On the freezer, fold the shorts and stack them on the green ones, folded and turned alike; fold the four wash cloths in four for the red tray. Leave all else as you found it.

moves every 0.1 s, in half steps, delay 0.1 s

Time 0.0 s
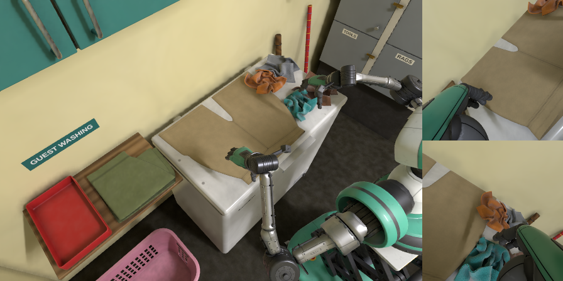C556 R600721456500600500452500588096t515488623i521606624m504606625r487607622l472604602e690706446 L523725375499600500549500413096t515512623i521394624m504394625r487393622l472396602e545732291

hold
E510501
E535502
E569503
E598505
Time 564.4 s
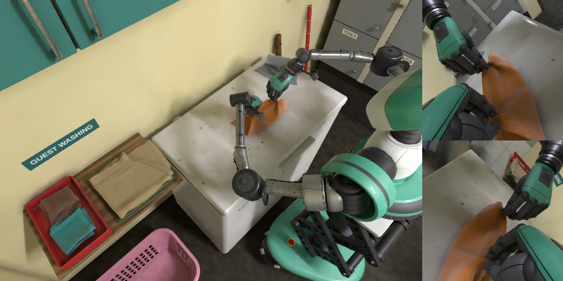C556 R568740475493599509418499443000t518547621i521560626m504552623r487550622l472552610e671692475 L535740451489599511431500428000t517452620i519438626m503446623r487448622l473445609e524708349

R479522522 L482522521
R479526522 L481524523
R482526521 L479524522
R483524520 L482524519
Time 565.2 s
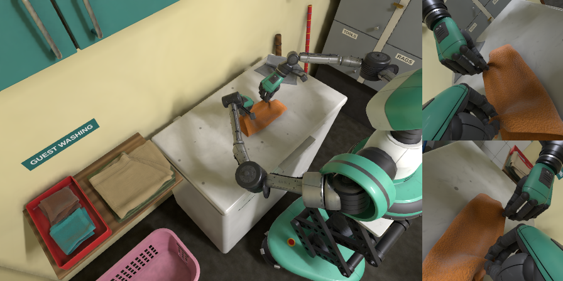C556 R561751484493599509418499443000t518547621i521560626m504552623r487550622l472552610e661698472 L528751459489599511430500428000t517452620i519438626m503446623r487448622l473445609e528711358

R490526512 L490526512
R491526511 L491526511
R492524509 L491524508
R494524508 L495524506
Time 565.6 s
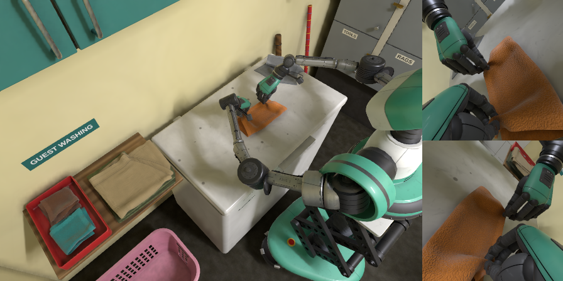C556 R559757486493599509418499443000t518547621i521560626m504552623r487550622l472552610e657700471 L526756462489599511430500428000t517452620i519438626m503446623r487448622l473445609e530712361

R496524505 L495524506502500501500
R497514503
L500504500
hold
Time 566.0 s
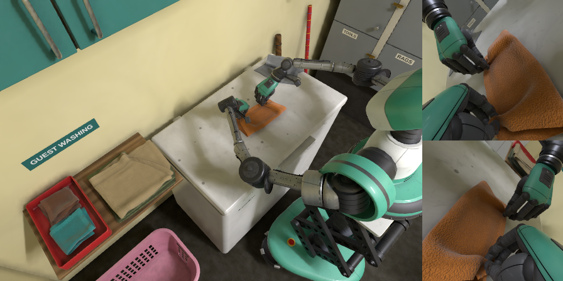C556 R558760487493599509418499443000t518547621i521560626m504552623r487550622l472552610e656702470 L525760463489599511430500428000t517452620i519438626m503446623r487448622l473445609e531713362

hold
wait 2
R500500500
R498500499
hold
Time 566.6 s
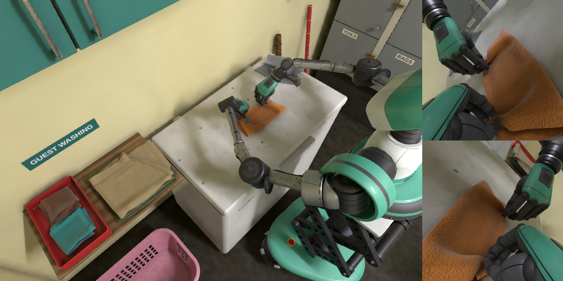C556 R557760487493599509418499443000t518547621i521560626m504552623r487550622l472552610e656702470 L525760463489599511430500428000t517452620i519438626m503446623r487448622l473445609e531713362

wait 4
Rt503529482i498473488 Lt503475485i501525490m502507497
R502500501t501519491i499479492m500496498r500502500l500502500 Lt502482491i501521493m502505498
Rt498499500i499492497m500504501r500507500l500506500 Lt502485493i502519494m501504499
R503498503t496488503i498499499m500508502r500508500l500509500 L498498499t500493497i502514495m500501499r500498500l500498500
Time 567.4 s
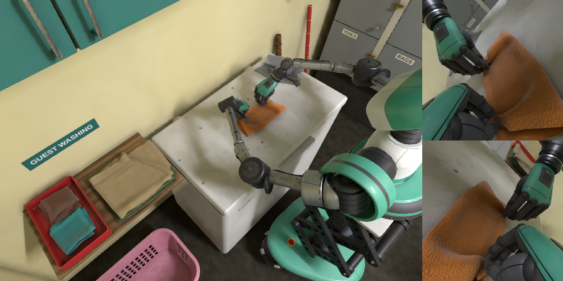C556 R557761488493599509418499443000t520547621i523560627m504551623r487551622l472553610e656702470 L525760463489599511430500428000t518452620i519438626m504445624r487448622l473445609e531713362

Rt495486504i498498499m500509503r500507500l501505499 Lt497507502i500506498m500497500r500493500l500494500
R503498503t497483504i499501499m499511502r500506500l500507500 L497500497t496515504i500501499m500493501r500492500
R504500501t499491501 L497500497t496515504r500493500l500494500
R506500502t500495500i500505500m500506500r500505500l500506500e505492504 L495500496t497516502i501497499m500493501r500494500l500493500
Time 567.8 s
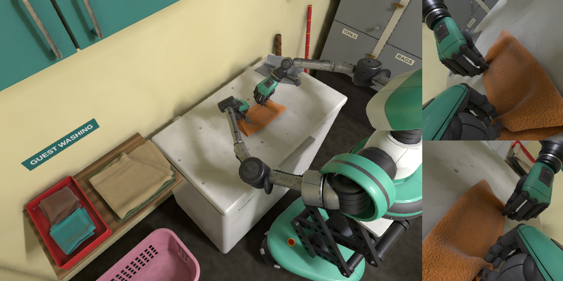C556 R558760488493599509418499443014t514532625i521560625m504562626r487560622l472562609e656702470 L524760463489599511430500428007t516462623i520439625m504440625r487441622l473440609e531713362

R505498504t501500500i500503500m500501500r500503500l500503500 L497498495t499506501m500497501l500495500
R505496504t501497500i500505500m500502500r500505500l500504500 L497498495t500505500i501494500m500496500r500495500l500494500
R506498502l500504500 L494498495t501501500
R506498502t500496500i500505500m500504500r500505500l500505500 L494498495t500503500i500496501m500495500r500495500l500495500
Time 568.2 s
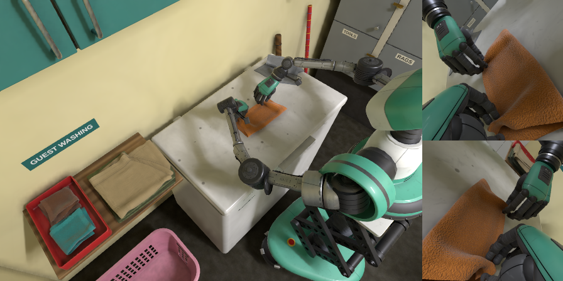C556 R559760489493599509418499443022t515529625i521565625m504566626r487566622l472567609e657701471 L523760462489599511430500428023t515472625i522434625m504435625r487435622l473433610e531713361

R505498504i500502500m500502500r500502500l500503500 L495496493t500502500m500497500
R506498505t500495500i500504500m500504500r500504500l500504500 L497496495t500505500i499497500m500495500r500495500l500495500
R506494505t500497500i500502500m500502500r500502500l500502500 L494494495t500503500i499499500m500498500r500498500l500498500
R507482504t500495500i500505500m500505500r500505500l500505500 L492484494t500505500i500496500m500496500r500496500l500496500
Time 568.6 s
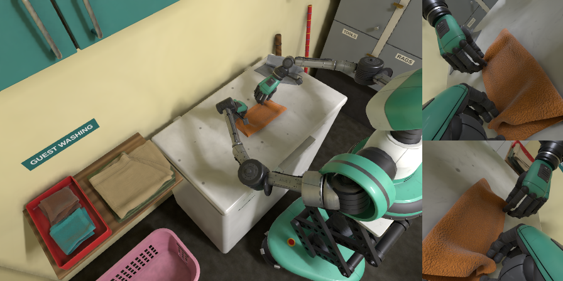C556 R560760490493599509418499443030t515524625i521569625m504569626r487570622l472572609e658701471 L522760460489599511430500428031t515476625i521430626m504430625r487429622l473427610e530713360

R507468504t500498500i500502500m500502500r500502500l500502500 L491472492t500502500i500498500m500498500r500498500l500498500
R508462506t500496500i500504500m500505500r500505500l500504500 L489464488t500504500i500495500m500496500r500495500l500495500e486480488
R509464508t500498500i500502500m500502500r500502500l500502500 L484460484t500502500i500498500m500498500r500498500l500498500
R510474503t500496500i500503500m500503500r500503500l500503500 L481462482t500504500i500496500m500496500r500497500l500497500
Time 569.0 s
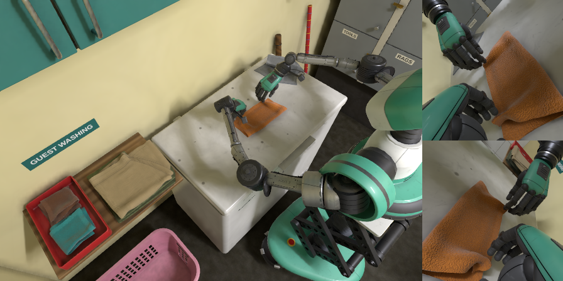C556 R562753491493599509418499443038t515520625i521573625m504574626r487574622l472576609e660698472 L520754458489599511430500428038t515480625i521426626m504426625r487425622l473423610e528710358

R512484502i500502500l500502500 L478466476498498499500i500498500m500498500
R512488502499498502500t500497500i500503500m500502500r500502500l500503500 L476466469498496496500t500503500i500497500m500497500r500497500l500497500
R511490499m500502500r500502500 L471466463
R514492496499498502500t500498500i500502500m500502500r500502500l500502500 L466468453498496496500t501502500i500498500m500498500r500498500l500498500
